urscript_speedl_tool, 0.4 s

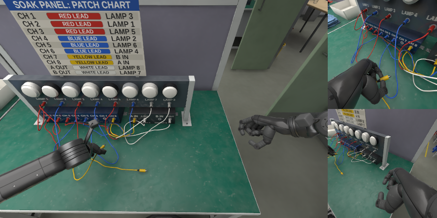R 279 456 278, -46 86 -20, -31 6 95, 13, tips 17 27 106, 17 67 108, 6 44 74, -10 40 66, -21 39 59. L -272 609 319, 39 88 26, 86 -25 -46, 0, tips 18 -35 106, 19 -56 108, 6 -45 63, -10 -41 56, -22 -41 51. Base. Head 0 47. Camera 1484, 0 73 68, 100 0 0

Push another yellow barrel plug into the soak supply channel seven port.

speedl(in_tool([0.000, 0.001, 0.000, 0.00, 0.00, 0.00]), a=5) # right
rq_move(221) # right
set_thumb([0.000, 0.000, 0.000]) # right
set_index([0.000, 0.000, 0.000]) # right
set_middle([0.000, 0.000, 0.000]) # right
set_ring([0.000, 0.000, 0.000]) # right
set_little([0.000, 0.000, 0.000]) # right
speedl(in_tool([0.092, -0.096, 0.016, -0.52, 0.23, -0.77]), a=5) # left
rq_move(255) # left
set_thumb([0.001, -0.010, -0.008]) # left
set_index([0.003, 0.010, -0.009]) # left
set_middle([0.000, 0.000, 0.000]) # left
set_ring([0.001, -0.004, -0.002]) # left
set_little([0.000, 0.000, 0.000]) # left
set_base([0.000, 0.000, 0.000])
set_head([0.00, 0.00])
